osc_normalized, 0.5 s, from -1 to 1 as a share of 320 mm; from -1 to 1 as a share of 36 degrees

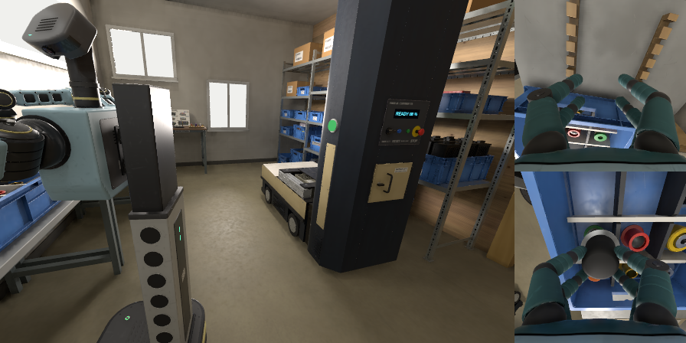R 435 -173 983, 0 -1 -100, 98 21 0, 35, tips 19 -25 130, 19 26 130, -19 24 130, -19 -24 130. L 476 382 990, 0 0 -100, 92 39 0, 47, tips 19 32 131, 19 -32 131, -19 -31 131, -19 32 130. Base. Camera -350 679 1220, -11 -95 -30, -99 11 3

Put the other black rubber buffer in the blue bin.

[-0.092, 0.231, -0.093, 0.000, 0.000, 0.000, 0.64, 0.000, 0.000, 0.000, 0.000, 0.000, 0.000, 0.000, 0.000, 0.000, 0.000, 0.000, 0.000, 0.000, 0.002, -0.001, 0.000, 0.000, 0.000, 0.15, 0.000, 0.000, 0.000, 0.000, 0.000, 0.000, 0.000, 0.000, 0.000, 0.000, 0.000, 0.000, 0.000, 0.000, 0.000]
